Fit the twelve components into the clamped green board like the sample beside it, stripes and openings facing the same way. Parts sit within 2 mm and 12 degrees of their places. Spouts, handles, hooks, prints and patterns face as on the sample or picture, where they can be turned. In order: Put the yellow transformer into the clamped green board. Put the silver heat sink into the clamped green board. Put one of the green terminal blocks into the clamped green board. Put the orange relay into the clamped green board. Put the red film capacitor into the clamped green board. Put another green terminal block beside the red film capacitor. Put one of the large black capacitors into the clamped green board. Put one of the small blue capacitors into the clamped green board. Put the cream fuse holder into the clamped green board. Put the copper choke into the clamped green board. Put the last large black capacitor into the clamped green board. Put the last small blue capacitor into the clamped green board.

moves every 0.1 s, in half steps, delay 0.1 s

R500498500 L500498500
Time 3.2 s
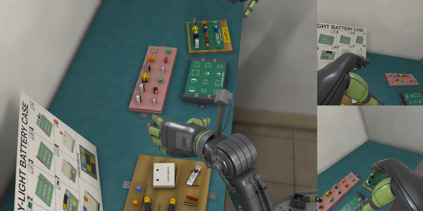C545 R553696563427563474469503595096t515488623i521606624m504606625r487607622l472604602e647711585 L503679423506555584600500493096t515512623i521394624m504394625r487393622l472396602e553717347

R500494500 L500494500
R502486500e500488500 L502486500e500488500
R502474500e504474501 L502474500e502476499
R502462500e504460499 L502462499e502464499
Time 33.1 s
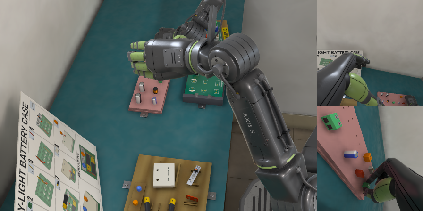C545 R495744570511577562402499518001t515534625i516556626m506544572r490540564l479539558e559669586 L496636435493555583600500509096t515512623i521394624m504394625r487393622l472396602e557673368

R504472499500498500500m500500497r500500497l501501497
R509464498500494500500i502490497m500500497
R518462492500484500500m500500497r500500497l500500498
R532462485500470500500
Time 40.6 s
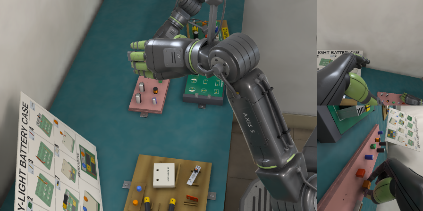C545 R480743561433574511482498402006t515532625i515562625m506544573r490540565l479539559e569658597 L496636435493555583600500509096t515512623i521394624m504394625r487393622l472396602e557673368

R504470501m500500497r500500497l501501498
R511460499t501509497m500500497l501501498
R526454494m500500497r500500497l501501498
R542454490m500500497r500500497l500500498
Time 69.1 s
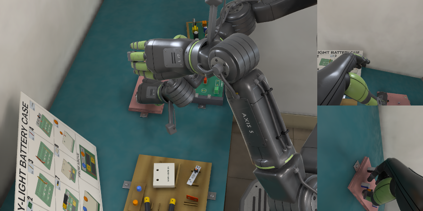C545 R483743506512575565402500518010t515529624i515565626m506544574r490540566l478539559e549687529 L496636435493555583600500509096t515512623i521394624m504394625r487393622l472396602e556674368

Rt499504500i500495500
Rt500505500i501494500
Rt500505500i501494500
Rt500505500i501494500
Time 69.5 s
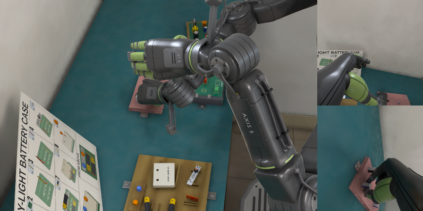C545 R483744506512575565402500518003t515533625i516559626m506544574r490540566l478539559e549688529 L496636435493555583600500509096t515512623i521394624m504394625r487393622l472396602e556674368

R502496500t500504498i500496498
R502490500t501507497i501492497m500500497r500500497l501501498
R503482503498498500500
R505470503t501510498i501491498m500500497r500500497l501501497
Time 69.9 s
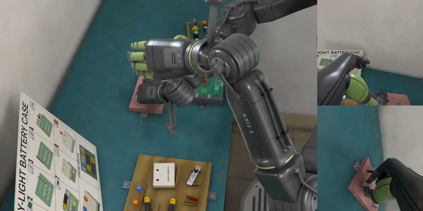C545 R483743506512575565402500518002t515534624i516558626m506544573r490540564l479539558e549687529 L496636435493555583600500509096t515512623i521394624m504394625r487393622l472396602e556674368

R509462506500494500500t501509498m500500497r500500497
R521456514500480500500m500500497l500500498
R537456526500468500500
R551462533500458500500m500500497r500500497l500500498
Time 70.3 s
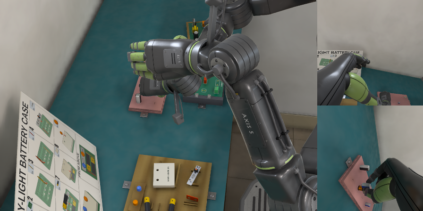C545 R485736507507575565401500510001t515534624i516558626m506544569r490540561l479540556e547684537 L496636435493555584600500509096t515512623i521394624m504394625r487393622l472396602e556674368

R561468538500450500500
R567478546500440500500
R576486552500432500500m500500497r500501498l500501498
R584496558500424498500
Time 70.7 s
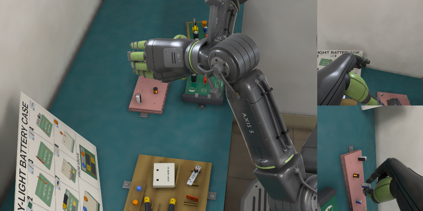C545 R497729517478575562405499467001t515534624i516558626m506544567r490540559l479540554e551681564 L496636435493555584600500509096t515512623i521394624m504394625r487393622l472396602e556674368

R590500561500420498500
R590504561500420500500
R586510559500422500500
R578518552500428498500
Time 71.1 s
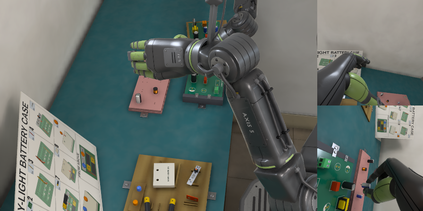C545 R514729528446574541439499421002t515534624i516558626m506544564r490541557l478541552e570676596 L496636435493555583600500509096t515512623i521394624m504394625r487393622l472396602e556674368

R565526547499438498500e617462570
R550528537498452500500e586472542
R534528527498466500500
R521526515500480500500
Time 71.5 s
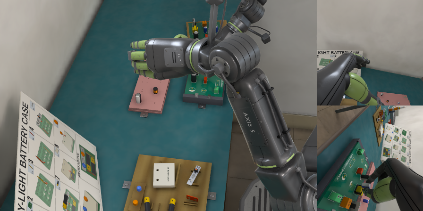C545 R526734537434574516476499403002t515534624i516558626m506544564r490541557l478541552e595669613 L496636435493555583600500509096t515512623i521394624m504394625r487393622l472396602e556674368

R509518506500492500500
R504512501
hold
hold
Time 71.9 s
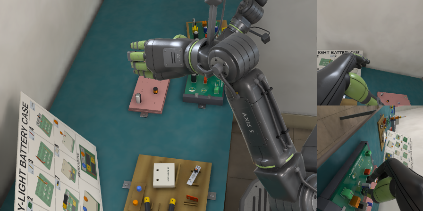C545 R527738538434574512482499402002t515534624i516558626m506544564r490541557l478541552e598669614 L496636435493555583600500509096t515512623i521394624m504394625r487393622l472396602e556674368

hold
R502500500496498499500
R501502502489494501500
R501502502489494501500
R501504502
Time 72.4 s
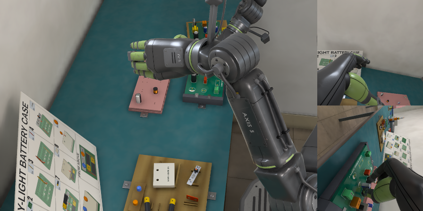C545 R527738538433574508484496401002t515534624i516558626m506544564r490541557l478541552e600669614 L496636435493555583600500509096t515512623i521394624m504394625r487393622l472396602e556674368

R502504500
R502506500
R502506500
R502504500
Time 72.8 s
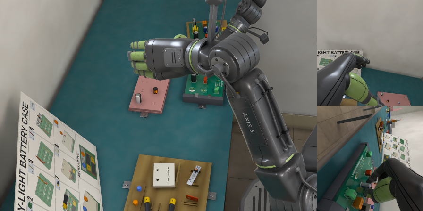C545 R527740538433574505485494401002t515534624i516558626m506544564r490541557l478541552e600670615 L496636435493555583600500509096t515512623i521394624m504394625r487393622l472396602e556674368

R502502500
hold
R502500500
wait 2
R502498500t501504499i501495498r500501500
Rt501500500i500499500r500500499
R502496500t500498500i500502500r500499500
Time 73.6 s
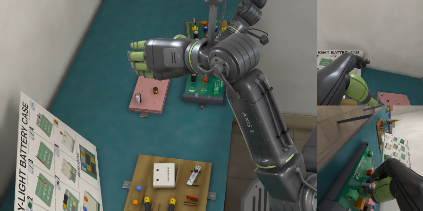C545 R527740538433574506485494401002t515534624i516558626m506544564r490541557l478541552e600671614 L496636435493555583600500509096t515512623i521394624m504394625r487393622l472396602e556674368

Rt500496500i500504500r500499500
R502492500t500490500i499512499m500500502r500500502l500500502
R501486502t500487500i499514499r500500502
R500476502500502500500t500493500i499510499m500499507r500500505l501498505
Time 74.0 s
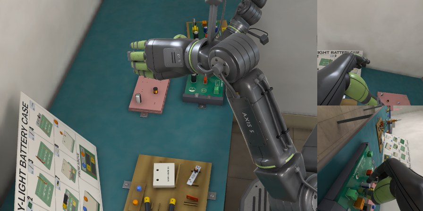C545 R527740538433574505485494401009t515530625i516562626m506544565r490541558l478541552e600671614 L496636435493555583600500509096t515512623i521394624m504394625r487393622l472396602e556674368

R495470503500506500500i500503500l500499503
R484470513500516500500m500500506l500500503
R472472520500530500500m500500502r500500502l500500502
R458482529500544498500m500500502r500500502
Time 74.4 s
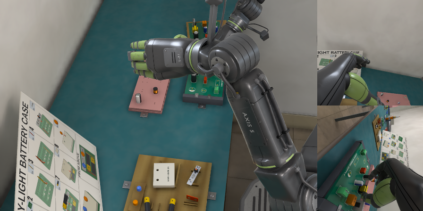C545 R526735539434574509479494402020t515522625i515572626m506543572r490541562l478540557e601668615 L496636435493555583600500509096t515512623i521394624m504394625r487393622l472396602e556674368

R446490536502556499500m500500502r500500502e461520484
R434496543502566499500r500500502l501500501e440518475
R426496548502572500500
R421498551504576501500l500500501
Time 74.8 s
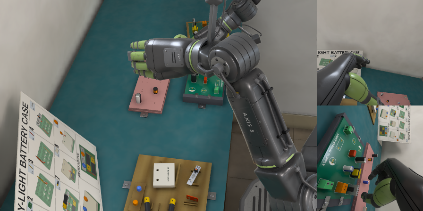C545 R515732547444576534443495418020t515523625i515571626m507543574r490541565l478539558e593671612 L496636435493555583600500509096t515512623i521394624m504394625r487393622l472396602e556674368

R419500554502580499500r500500501
R419502554503580497500e412516439
R423506553503576497500e416514432
R428514548502568499500e427516430
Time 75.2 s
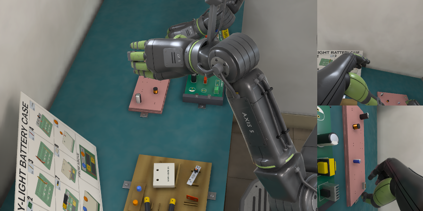C545 R498733560474576559407497462020t515523625i515571626m507543574r490540566l478539559e576676601 L496636435493555583600500509096t515512623i521394624m504394625r487393622l472396602e556674368

R435522546502562499500
R447524538500550500500
R462524530500538500500
R479518519502522500500
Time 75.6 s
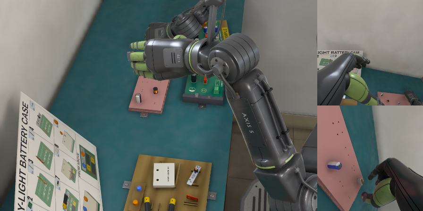C545 R485737569504576565400499507020t515523625i515571626m507543574r490540566l478539559e563680587 L495636435493555583600500509096t515512623i521394624m504394625r487393622l472396602e556674368

R492512508500510500500
hold
R501500502
hold
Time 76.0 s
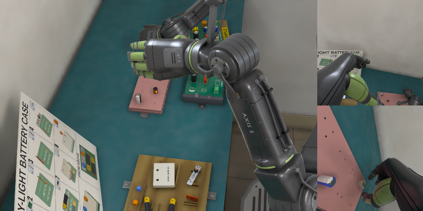C545 R482740571512576564402500518020t515523625i515571626m507543574r490540566l478539559e560682582 L496636435493555583600500509096t515512623i521394624m504394625r487393622l472396602e556674368

hold
R500502506t500506500i500494500
R500508508
R500512508t500506500i500493500
R500514506500498500500t500505500i500493500
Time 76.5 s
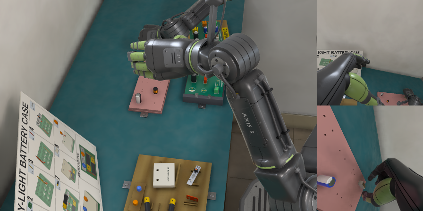C545 R482741572512576564402500518014t515526625i515567626m507543574r490540566l478539559e560682582 L496636435493555583600500509096t515512623i521394624m504394625r487393622l472396602e556674368

R501512504t500505500i500493500
R501508502t500505500i501493500
Rt500505500i501493500
Rt500505500i501493500
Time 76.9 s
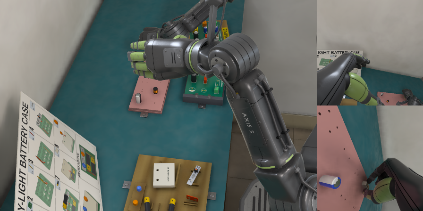C545 R482744573511576564402500518004t515532625i516560626m507543574r490540566l478539559e560684581 L496636435493555583600500509096t515512623i521394624m504394625r487393622l472396602e556674368

Rt500505499i501493499
Ri501494498
Rt501509497i501491496m500500497r500500497l501500498
Rt501510496i501491496
